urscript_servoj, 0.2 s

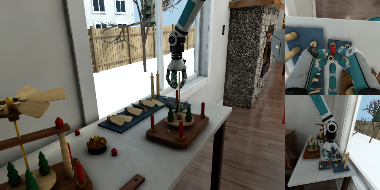R joints 24 54 92 0 34 -143, 582 -228 112, 0 0 -100, -50 87 0, 29, tips 0 -22 146, 21 -7 146, 13 18 147, -13 18 146, -21 -7 147. Torso joints 774. Base. Camera 233 820 423, 46 -83 -31, -88 -46 -5
servoj([0.4124, 0.9441, 1.6004, 0.0010, 0.5972, -2.5034])
rq_move(209)
set_thumb([0.000, -0.022, 0.146])
set_index([0.021, -0.007, 0.146])
set_middle([0.013, 0.018, 0.147])
set_ring([-0.013, 0.018, 0.146])
set_little([-0.021, -0.007, 0.147])
set_torso([0.774])
set_base([0.000, 0.000, 0.0000])

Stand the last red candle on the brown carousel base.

servoj([0.4128, 0.9830, 1.5845, 0.0008, 0.5750, -2.5078])
